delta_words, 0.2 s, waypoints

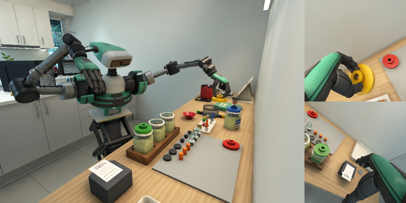R -259 125 672, -1 100 -1, 80 0 -60, 96, tips 15 -12 123, 21 106 124, 4 106 125, -13 107 122, -28 104 102. L 408 224 913, 0 100 -1, -90 1 45, 30, tips 15 -24 124, 24 -68 125, 6 -69 125, -10 -43 56, -22 -42 51. Base. Camera 491, 0 27 96, 100 1 0

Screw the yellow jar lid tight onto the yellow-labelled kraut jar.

R right 0 L left 56 down 8 near 14 ccw 7 close 15t502477493i498511497m500511496r500500500l501501501 B500500500
